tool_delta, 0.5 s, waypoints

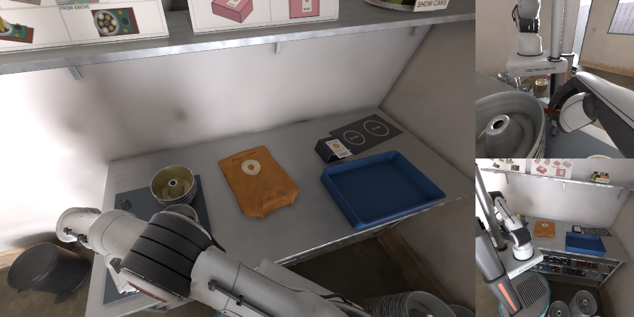R -212 704 137, 54 83 15, 47 -14 -87, 6, tips 21 53 175, 32 82 177, 9 81 180, -14 61 79, -31 59 72. Base. Head 26 50. Camera 1645, 0 77 64, 100 0 0

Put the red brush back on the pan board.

R510502520500512494494t500515495i499494498m500490495r500500500l501500501 B500500500
